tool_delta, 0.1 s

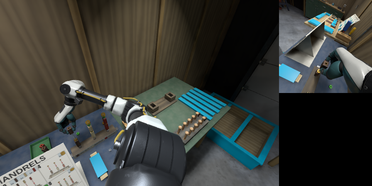R -353 556 369, 16 97 -21, -79 -1 -62, 5, tips 17 33 124, 16 61 125, 7 45 63, -10 43 56, -22 42 50. Base. Head -79 40. Camera 1559, 0 64 77, 100 0 0

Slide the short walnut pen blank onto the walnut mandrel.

R498501502500500500495t502516495i502484494m500500500r500500500l500500500 B500500500 E501500
